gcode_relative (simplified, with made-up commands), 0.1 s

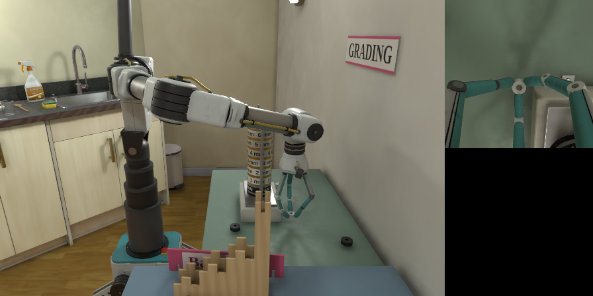R 570 -408 40, 0 0 -100, -85 53 0, 17, tips 0 -15 198, 13 7 199, -14 8 199. Base. Camera 355 -1303 569, 0 95 -33, 100 -1 -2

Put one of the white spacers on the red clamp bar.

G91 G1 X-0.5 Y-0.2 Z23.0 A-0.4 B0.0 C-0.5 S2.8
